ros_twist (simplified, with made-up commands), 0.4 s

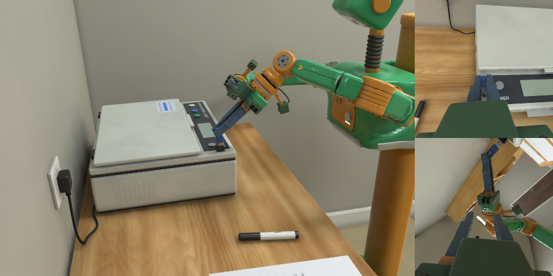R 452 5 258, 20 95 22, -79 29 -53, 36. L 546 133 195, 71 -11 -70, 0 -99 16, 8. Camera 734 1009 571, -16 -90 -40, -98 20 -4

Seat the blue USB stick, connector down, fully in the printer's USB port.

right_twist: {linear: {x: -0.001, y: 0.000, z: 0.000}, angular: {x: 0.00, y: 0.00, z: 0.00}}
right_gripper: {position: 0.036}
left_twist: {linear: {x: 0.007, y: 0.000, z: -0.004}, angular: {x: 0.06, y: -0.04, z: 0.00}}
left_gripper: {position: 0.000}
